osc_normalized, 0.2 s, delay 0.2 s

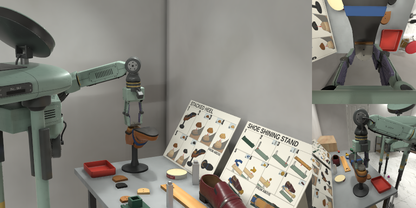R 699 -2 219, 0 0 -100, -91 42 0, 47. Camera -824 -1414 731, 75 63 -21, 64 -76 0

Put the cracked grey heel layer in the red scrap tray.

[-0.158, 0.090, 0.025, 0.000, 0.000, 0.000, 0.36]
